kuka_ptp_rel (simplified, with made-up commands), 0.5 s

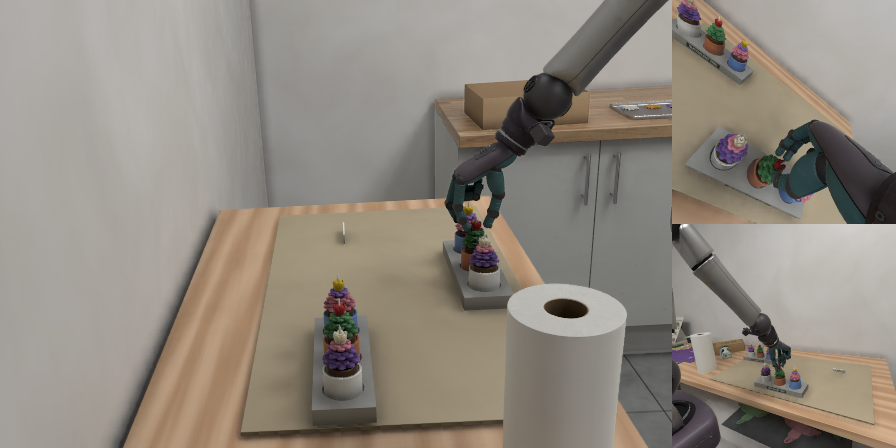R joints -4 16 -16 126 79 11 -86, 480 -40 117, 0 0 -100, 100 2 0, 22, tips 15 28 125, 24 65 126, 7 66 126, -10 40 66, -22 40 58. Torso joints 718. Base. Camera 623 1150 575, 8 -93 -36, -100 -6 -5

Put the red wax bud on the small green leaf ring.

PTP_REL {A1 -8.92, A2 -7.65, A3 -14.37, A4 -2.79, A5 -30.44, A6 8.57, A7 26.96}
GRIP(59.3)
SET_thumb({thumb_x 0.0, thumb_y -13.6, thumb_z 0.0})
SET_index({index_x 0.0, index_y 13.6, index_z 0.0})
SET_middle({middle_x 0.0, middle_y 13.2, middle_z 0.0})
SET_little({little_x 0.8, little_y -1.0, little_z 0.8})
